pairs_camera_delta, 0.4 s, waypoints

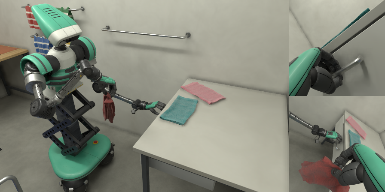R -200 -8 1179, 3 86 50, 71 -37 60, 1, tips 17 43 122, 19 61 126, 5 57 125, -12 53 122, -27 54 109. L 131 128 1506, 76 65 -8, -45 61 65, 11, tips 16 -38 121, 21 -61 123, 4 -67 124, -13 -71 121, -28 -73 109. Base. Camera 976, -4 -87 -50

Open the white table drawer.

R: position x=+0 y=+0 z=+0 rotation rx=-0.1 ry=+0.1 rz=+0.2 grip=-1 thumb thumb_x=+5 thumb_y=+36 thumb_z=-23 index index_x=+1 index_y=-26 index_z=-11 middle middle_x=+0 middle_y=-11 middle_z=-5 ring ring_x=+0 ring_y=+0 ring_z=+0 little little_x=+0 little_y=+1 little_z=+0 | L: position x=+0 y=-1 z=-1 rotation rx=-0.1 ry=+0.5 rz=+0.1 grip=+16 thumb thumb_x=-1 thumb_y=+13 thumb_z=+4 index index_x=+0 index_y=-5 index_z=+3 middle middle_x=+0 middle_y=+1 middle_z=+1 ring ring_x=+0 ring_y=+4 ring_z=+0 little little_x=+0 little_y=+4 little_z=+0 | base forward=-1 left=+0 turn_left=+0.0
